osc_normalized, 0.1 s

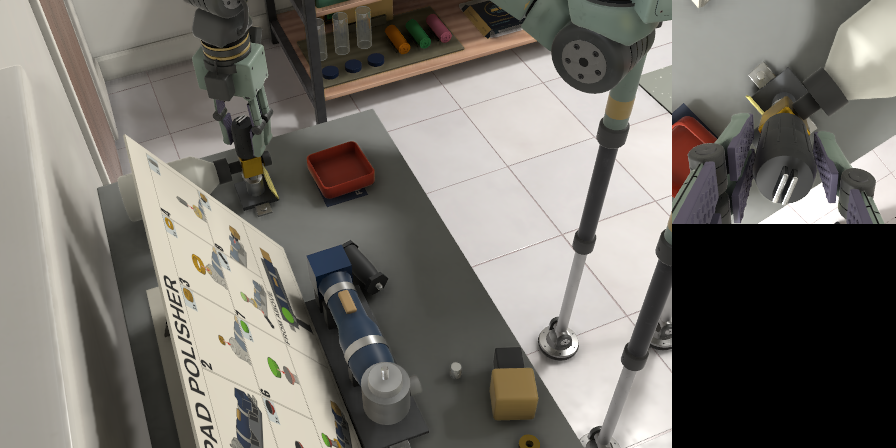R 750 13 123, 0 0 -100, 90 -44 0, 40. Camera 668 914 884, -3 -68 -74, -99 12 -7

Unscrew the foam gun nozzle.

[0.000, 0.000, 0.000, -0.001, 0.000, -0.008, 0.58]
